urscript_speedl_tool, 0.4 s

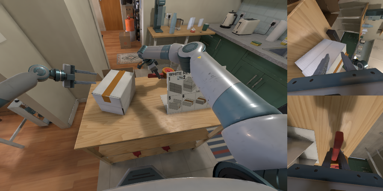R 131 528 691, 50 86 13, -22 -2 97, 22. L -335 432 540, 67 53 52, 17 -79 58, 50. Base. Head -8 48. Camera 638, 0 75 66, 100 0 0

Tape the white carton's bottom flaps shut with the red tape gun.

speedl(in_tool([0.064, 0.002, 0.133, 0.02, -0.10, -0.03]), a=5) # right
rq_move(255) # right
speedl(in_tool([0.018, -0.048, 0.028, -0.41, -0.04, 0.21]), a=5) # left
rq_move(156) # left
set_base([0.000, 0.000, 0.000])
set_head([0.00, 0.00])
